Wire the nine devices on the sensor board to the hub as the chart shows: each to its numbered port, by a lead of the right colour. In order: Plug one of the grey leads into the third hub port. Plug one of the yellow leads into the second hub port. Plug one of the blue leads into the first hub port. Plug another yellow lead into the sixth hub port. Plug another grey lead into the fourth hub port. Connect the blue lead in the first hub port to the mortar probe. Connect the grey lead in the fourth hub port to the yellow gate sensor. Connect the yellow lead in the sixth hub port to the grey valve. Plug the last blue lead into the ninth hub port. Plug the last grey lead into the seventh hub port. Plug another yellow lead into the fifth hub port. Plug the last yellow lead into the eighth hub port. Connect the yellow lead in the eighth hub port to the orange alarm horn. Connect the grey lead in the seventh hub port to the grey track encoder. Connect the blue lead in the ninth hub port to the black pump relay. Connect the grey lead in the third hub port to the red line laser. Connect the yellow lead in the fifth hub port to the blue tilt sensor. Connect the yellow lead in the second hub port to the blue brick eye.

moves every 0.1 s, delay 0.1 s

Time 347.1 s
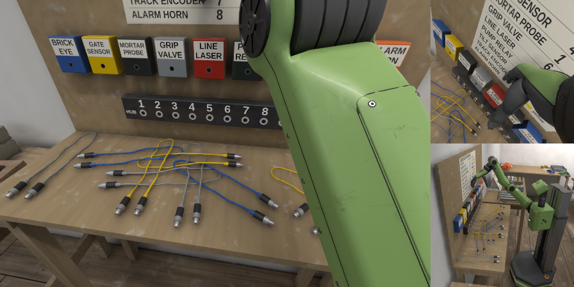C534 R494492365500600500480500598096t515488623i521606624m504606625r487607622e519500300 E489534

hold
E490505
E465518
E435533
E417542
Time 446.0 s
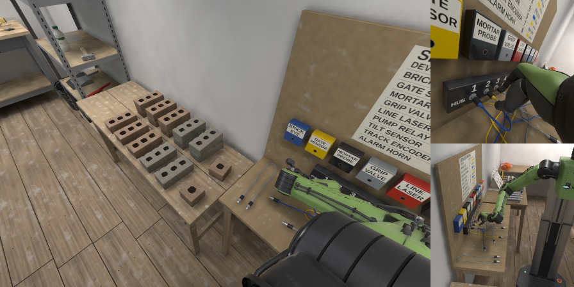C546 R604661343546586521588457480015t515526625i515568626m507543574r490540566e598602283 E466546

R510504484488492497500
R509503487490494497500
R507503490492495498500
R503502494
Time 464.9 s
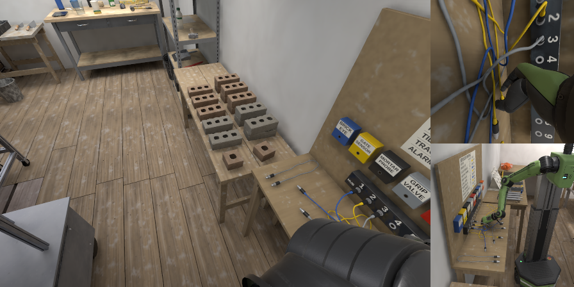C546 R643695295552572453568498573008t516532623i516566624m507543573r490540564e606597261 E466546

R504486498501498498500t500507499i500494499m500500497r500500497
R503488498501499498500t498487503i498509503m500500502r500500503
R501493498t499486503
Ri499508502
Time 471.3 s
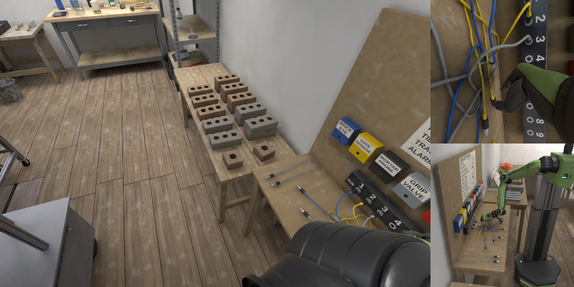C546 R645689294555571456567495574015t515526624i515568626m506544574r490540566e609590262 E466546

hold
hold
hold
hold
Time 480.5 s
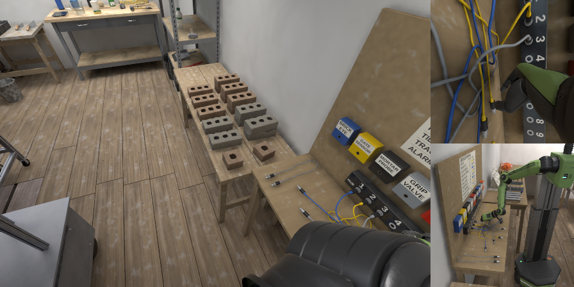C546 R645689294555571456567495574015t515526624i515568626m506544574r490540566e609590262 E466546

hold
hold
hold
hold
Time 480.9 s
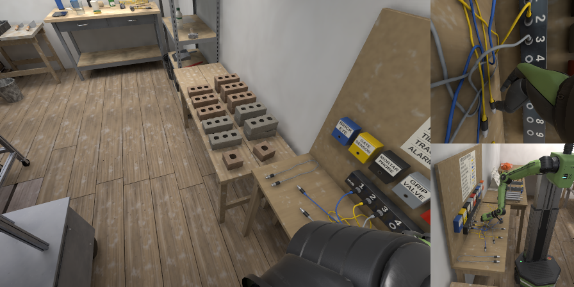C546 R645689294555571456567495574015t515526624i515568626m506544574r490540566e609590262 E466546

hold
hold
hold
hold
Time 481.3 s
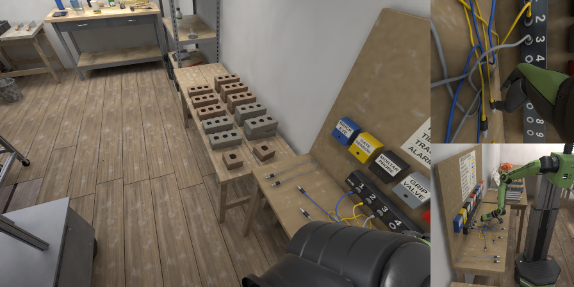C546 R645689294555571456567495574015t515526624i515568626m506544574r490540566e609590262 E466546

hold
hold
hold
hold
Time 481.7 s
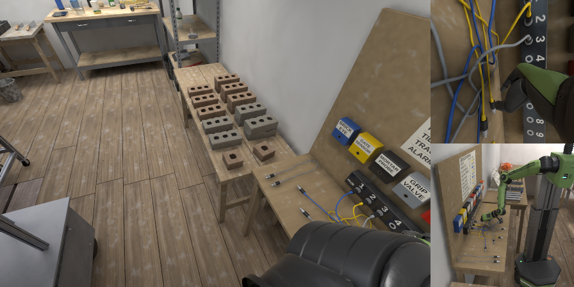C546 R645689294555571456567495574015t515526624i515568626m506544574r490540566e609590262 E466546

hold
hold
hold
hold
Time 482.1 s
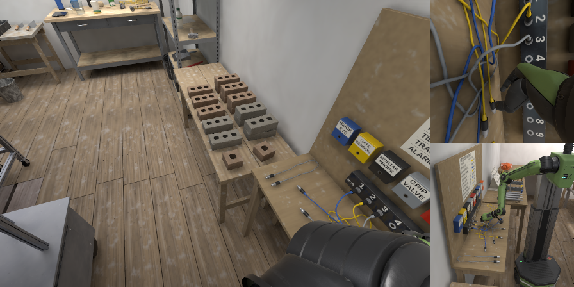C546 R645689294555571456567495574015t515526624i515568626m506544574r490540566e609590262 E466546

hold
hold
hold
hold
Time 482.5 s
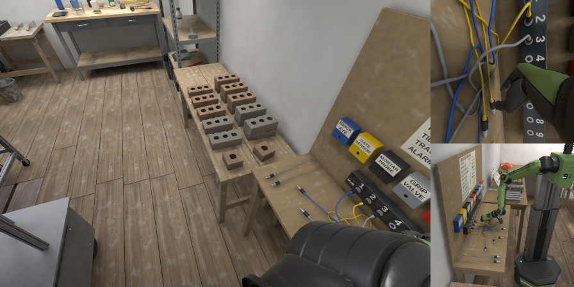C546 R645689294555571456567495574015t515526624i515568626m506544574r490540566e609590262 E466546

hold
hold
hold
hold
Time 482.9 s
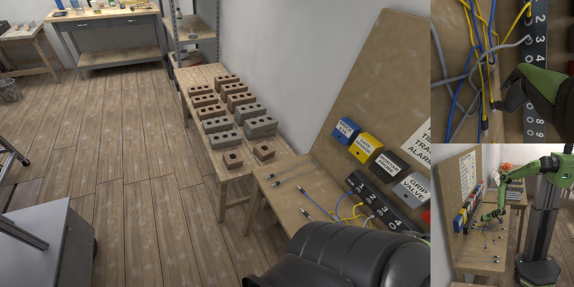C546 R645689294555571456567495574015t515526624i515568626m506544574r490540566e609590262 E466546

hold
R494494507500500498500
R487488515500499496500
R481484520500499495500
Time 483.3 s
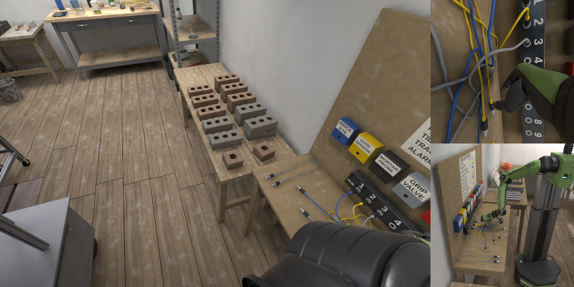C546 R643687297557570456566493575015t515526624i515568626m506544574r490540566e609590262 E466546

R479483521501500495500
R481484520501500495500
R486487516500500496500
R492493509
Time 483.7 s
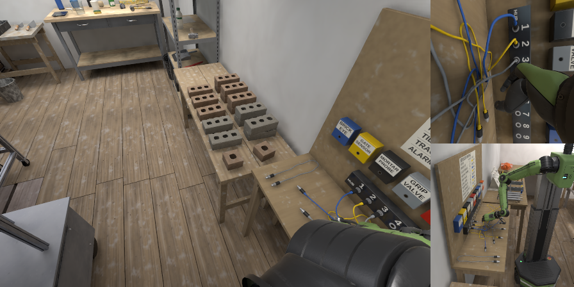C546 R635680305562566457565488575015t515526624i515568626m506544574r490540566e609591267 E466546

hold
hold
hold
hold
